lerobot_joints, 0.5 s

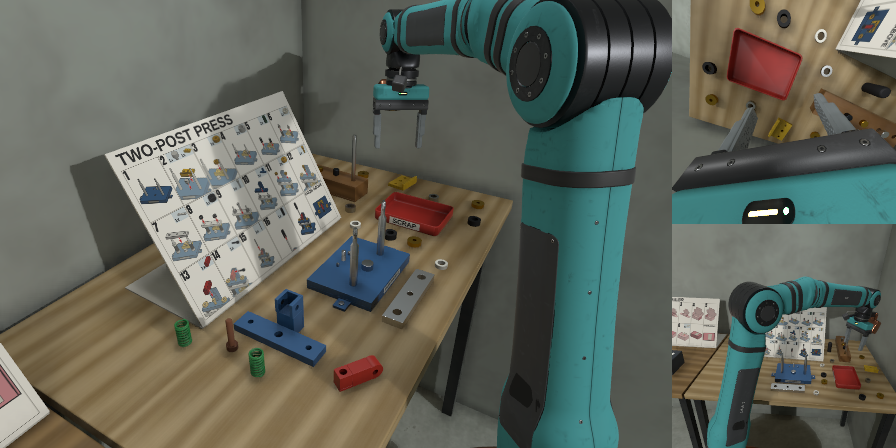R joints 65 10 90 1 88 8, 348 -603 160, -4 14 -99, 96 29 0, 80. Camera 245 383 530, 20 -84 -51, -97 -24 1
{"j1.pos": 65.0, "j2.pos": 10.1, "j3.pos": 90.1, "j4.pos": 1.4, "j5.pos": 87.6, "j6.pos": 7.9, "grip.pos": 73}

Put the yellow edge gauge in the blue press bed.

{"j1.pos": 67.1, "j2.pos": 15.2, "j3.pos": 88.2, "j4.pos": -0.9, "j5.pos": 80.2, "j6.pos": -18.8, "grip.pos": 73}
